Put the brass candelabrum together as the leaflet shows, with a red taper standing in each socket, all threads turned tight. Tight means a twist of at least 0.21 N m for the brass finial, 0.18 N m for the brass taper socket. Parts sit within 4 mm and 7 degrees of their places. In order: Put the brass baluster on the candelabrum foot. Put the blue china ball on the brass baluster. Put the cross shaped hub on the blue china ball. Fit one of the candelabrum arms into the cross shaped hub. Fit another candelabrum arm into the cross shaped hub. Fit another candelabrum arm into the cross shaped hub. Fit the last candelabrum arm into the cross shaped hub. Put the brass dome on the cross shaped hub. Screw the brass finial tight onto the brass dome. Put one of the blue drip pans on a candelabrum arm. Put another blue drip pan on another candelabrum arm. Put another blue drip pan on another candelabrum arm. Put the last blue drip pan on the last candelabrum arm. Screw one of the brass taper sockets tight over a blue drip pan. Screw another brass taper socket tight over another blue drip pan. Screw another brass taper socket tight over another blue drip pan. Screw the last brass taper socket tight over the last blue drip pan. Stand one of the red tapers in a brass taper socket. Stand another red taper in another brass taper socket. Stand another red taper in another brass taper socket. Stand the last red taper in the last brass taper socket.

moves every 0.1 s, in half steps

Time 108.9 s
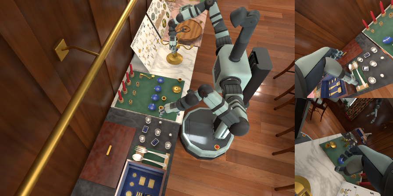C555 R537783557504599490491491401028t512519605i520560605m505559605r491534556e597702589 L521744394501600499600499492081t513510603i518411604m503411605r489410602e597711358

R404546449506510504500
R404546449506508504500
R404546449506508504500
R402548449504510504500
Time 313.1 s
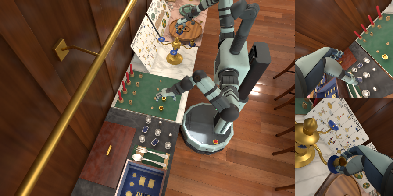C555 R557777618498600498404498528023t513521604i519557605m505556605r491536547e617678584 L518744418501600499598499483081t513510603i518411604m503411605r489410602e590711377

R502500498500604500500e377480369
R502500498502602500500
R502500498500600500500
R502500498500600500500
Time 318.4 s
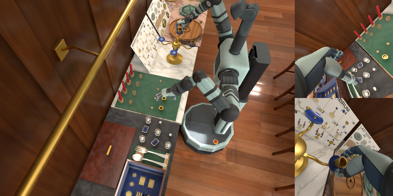C555 R557777616500600500416500554043t512512604i519567605m506567605r492534555e595677561 L518744418501600500598499483081t513510603i518411604m503411605r489410602e590712376

R502498504500392500500
R504500504500392500500
R504500502500392500500
R502502500500392500500
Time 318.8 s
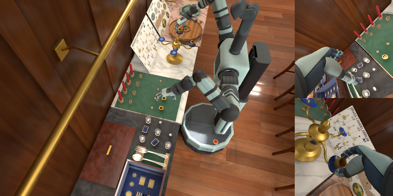C555 R557776617500600500403500476043t512512604i519567605m506567605r492534555e604682582 L518744418501600500598499483081t513510603i518411604m503411605r489410602e590712376

R500500500500392500500
R502500500500392500500
R504500500500394498500
R504500500498394498500
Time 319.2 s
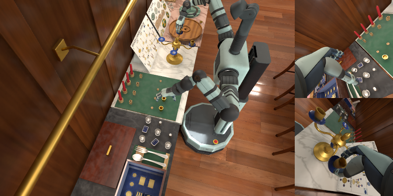C555 R557777616501600500452500412043t512512604i519567605m506567605r492534555e603695597 L518744418501600499598499483081t513510603i518411604m503411605r489410602e590712376

R504500500500394500500e498578558
R504500502500394500500
R504498500500394500500e484566528
R504498500502394500500
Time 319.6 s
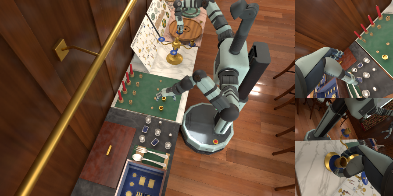C555 R557777617499600500531500405043t512512604i519567605m506567605r492534555e601711607 L518744419501600499598499483081t513510603i518411604m503411605r489410602e590712376

R502496496502394498500e446508474
R502498496502394498500e434482451
R502498496500392500500e423472431
R502498496500396500500e419476417
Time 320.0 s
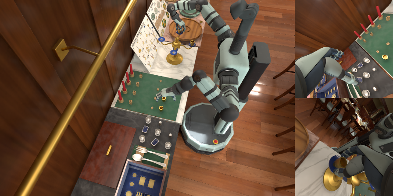C555 R557777617499600500590501457043t512512604i519567605m506567605r492534555e588709598 L518744418501600499598499483081t513510603i518411604m503411605r489410602e590711376

R502498498500420500500e427488419
R504498498500446498500e431494413
R504498500500460498500
R502498500500476500500
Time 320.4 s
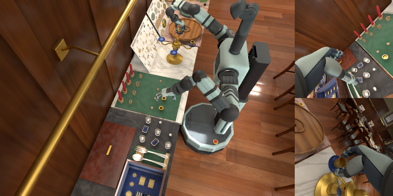C555 R557777617501600500600499496043t512512604i519567605m506567605r492534555e573707578 L518744418501600499598499483081t513510603i518411604m503411605r489410602e590711376

R504498500500492502500
hold
R506500502500500500500
Rt500502500i501499500m500499500
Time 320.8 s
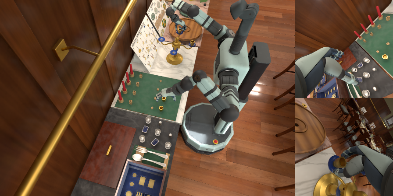C555 R557777617500600500600500498042t512512604i519567605m506567605r492534555e571708575 L518744418501600499598499483081t513510603i518411604m503411605r489410602e590711376

R504500500t500505500i501495500m500495500
R504500502500502500500e504494498
Rt500505500i500495500m500495500
Rt500504500i500495500m500495500
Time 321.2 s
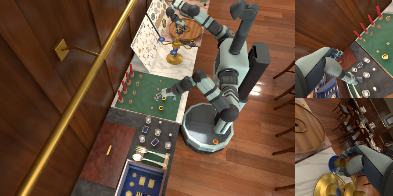C555 R557777617500600500600500497032t512517604i520561605m506561605r492534555e571707574 L518744418501600500598499483081t513510603i518411604m503411605r489410602e590712376

R504498500t500504500i500495500m500495500
Rt500504500i500495500m500495500
Rt500499500i500495500m499500500
R504500500500504500500t500501500i500499500m500499500
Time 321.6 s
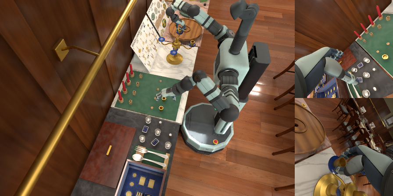C555 R557777617500600500600500497027t512518605i521556606m505558605r492534555e571707574 L518744418501600500598499483081t513510603i518411604m503411605r489410602e590712376

R504502500500526500500t501512497i499495498m500494498r500500499
R502502500500552500500t502524493i498490497m500489496r500500497
R504500502500578502500i498490497
R504498500500598502500t503523493i498489497m499489496r500500498
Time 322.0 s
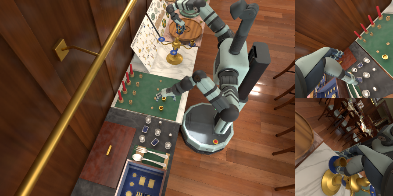C555 R557777617500600500588500453024t511521604i520556605m506557605r492534553e582703588 L518744418501600500598499483081t513510603i518411604m503411605r489410602e590712376

R504498498500608500500t504524492i498489496m499487495r500500498
R502498500500610500500t505526491i498488496r500500498
R502498500500610500500t505527490i498487496m500486494r500500498
R502498500500610500500t505528489i498486495r500500498
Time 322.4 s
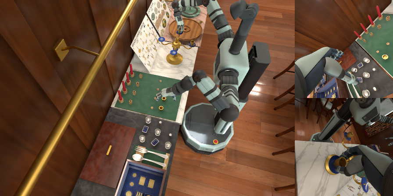C555 R557777617501600500524500403023t511521604i520556605m505557605r492534550e600702601 L518744418501600500598499483081t513510603i518411604m503411605r489410602e590712376

R502498500500612500500m500485494r500500498
R502498500500612500500t505528489r500501498
R502498500500610502500r500501498
R502500500502608500500
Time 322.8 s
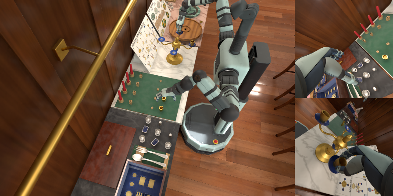C555 R557777617500600500443500418023t512521604i521556605m506557605r492535548e619696604 L518744418501600499598499483081t513510603i518411604m503411605r489410602e590711376

R502500500502610500500e542450466
R502500500500610500500t505528489r500501499e498434438
R502500500500610500500e455430418
R502500502500610500500e421436399
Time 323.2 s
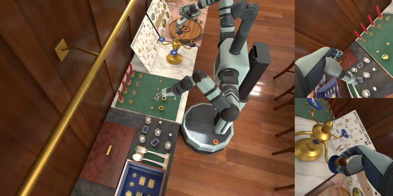C555 R557777617500600500401500487023t512522604i521556605m506557605r492536547e621683592 L518744418501600499598499483081t513510603i518411604m503411605r489410602e590711376

R502500502500612500500e405452387
R502500500500610500500
R502500500500606500500e425482393
R504500500500602500500
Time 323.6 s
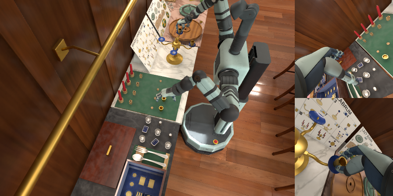C555 R557777617499600499423500564023t513521604i521556605m506557605r492536547e603675569 L518744418501600499598499483081t513510603i518411604m503411605r489410602e590711376

R502500500500602500500
R502500500500604500500
R502498502500608500500
R504498502500610500500
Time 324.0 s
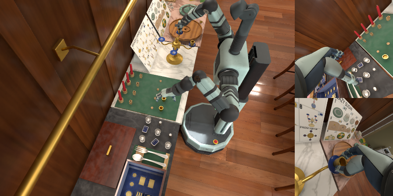C555 R557777617500600500491500600023t513521604i521556605m506557605r492536547e588680548 L518745418501600500598499483081t513510603i518411604m503411605r489410602e590712376

R504498502500612500500
R504498502500612500500
R504498502500612502500
R504498502500612502500
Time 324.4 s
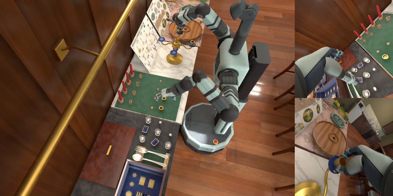C555 R557778617500600500569500573023t513521604i521556605m506557605r492536547e579688549 L518745418501600500598499483081t513510603i518411604m503411605r489410602e590712376

R504498502500610500500
R504500502500610500500
R504500502500612500500
R504498502498610500500
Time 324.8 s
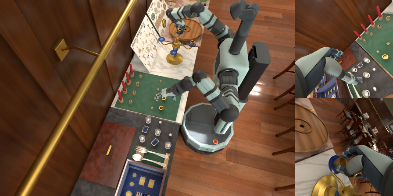C555 R557778617501600502600499497023t513521604i521556605m506557605r492536547e574697565 L518744418501600500598499483081t513510603i518411604m503411605r489410602e590712376

R504498502498610502500
R504500502498610502500
R504498502498610500500e537528588
R504498502500610500500
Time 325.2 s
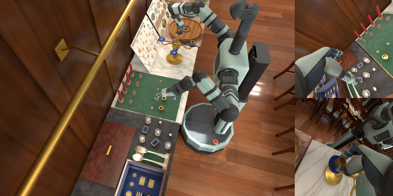C555 R557778617502600501565500424023t513521604i521556605m506557605r492536547e579704584 L518744418501600500598499483081t513510603i518411604m503411605r489410602e590712376

R504500502500598502500
R504498500498580502500
R504498500498552500500
R504498500500522500500
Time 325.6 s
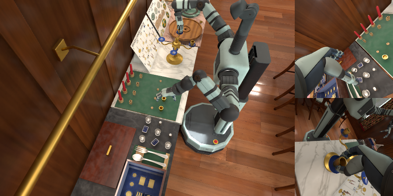C555 R557778617501600500519499402023t512522604i521556605m506557605r492536547e589707597 L518744419501600499598499483081t513510603i518411604m503411605r489410602e590712376

hold
hold
hold
hold
Rt503520493i498490497m499489495
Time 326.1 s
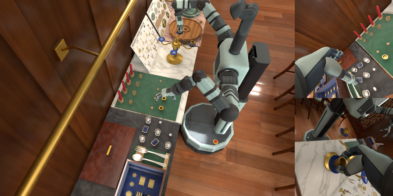C555 R557778617501600500519500402023t512521604i521556605m506557605r492536547e590707598 L518744418501600499598499483081t513510603i518411604m503411605r489410602e590712376

R502498500500498500500t501506499i499497499m500497499
Rt500499500i500501500m501500500
Rm501500500
Rm500500499
Rt500499500i500501500m500501500
Rt500497500i500503500m500503500
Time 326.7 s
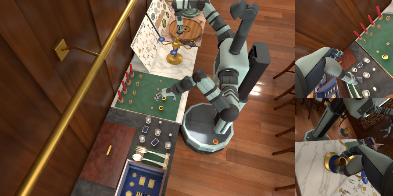C555 R557777618501600500520500402028t512519604i521558605m506560605r492536547e590707598 L518744418501600499598499483081t513510603i518411604m503411605r489410602e590712376

R504500500500498502500t501493500i500508500m500506500r500499503
R504500500500494502500t501493500i499509500m499508500r500498505
R502498498500482500500i499505500m499505500r500498506
R500498498502446500500t500498500m500501500r500499505
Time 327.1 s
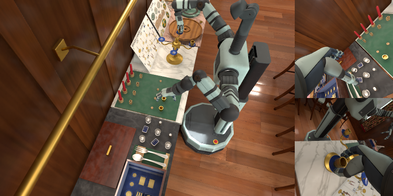C555 R557777618501600500526500403042t513512604i520567605m505567606r492534551e589706596 L518744419501600499598499483081t513510603i518411604m503411605r489410602e590712376

R500498498502412500500
R502498496500396500500r500500502
R502498496500394500500
R504498500500394500500
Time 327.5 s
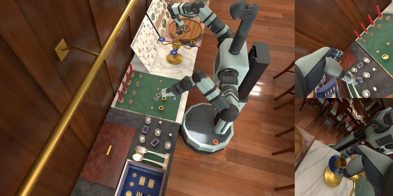C555 R557778617501600500584500446043t513512604i520567605m506567606r492533555e577702580 L518745418501600499598499483081t513510603i518411604m503411605r489410602e590712376

R504498500500394502500
R502498500500392502500
R502498500502392500500
R502498500502394500500
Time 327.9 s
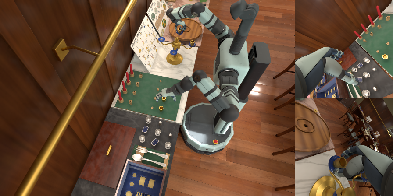C555 R557778617500600500597500524043t513512604i520567605m506566606r492533555e575695562 L518744418501600499598499483081t513510603i518411604m503411605r489410602e590712376

R502498500500394500500
R502498502500394500500
R502498502500392500500
R502498502500392502500e530470460
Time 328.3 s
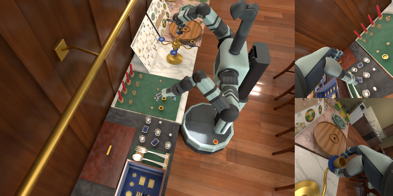C555 R557777617501600499549500587043t513512604i520567605m506566606r492533555e580687547 L518744418501600500598499483081t513510603i518411604m503411605r489410602e590712376

R502500502500394502500
R502500502500394502500
R502500504500392500500
R502500504500392500500
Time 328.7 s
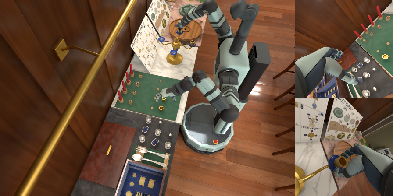C555 R557777617501600499470501596043t513512604i520567605m506566606r492533555e589679549 L518745418501600500598499483081t513510603i518411604m503411605r489410602e590711376

R502500504500392502500e547480578
R502500504500392502500e533498580
R500500502500392500500
R500500502500392500500
